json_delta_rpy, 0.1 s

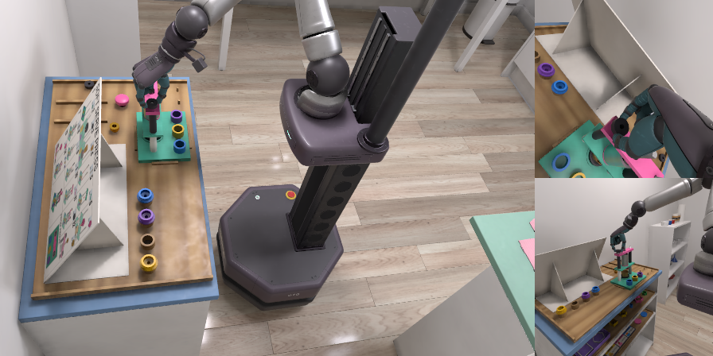R 522 0 225, -1 -1 -100, 94 35 -1, 12, tips 13 28 124, 15 65 125, 7 44 63, -10 42 56, -22 42 51. Base. Camera 546 880 1116, -25 -55 -79, -97 19 17

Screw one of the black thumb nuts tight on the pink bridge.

{"arm": {"position": {"x": 0.2, "y": -0.4, "z": 0.1}, "rotation": {"roll": -0.1, "pitch": -0.3, "yaw": -9.0}, "grip": 0.00}}
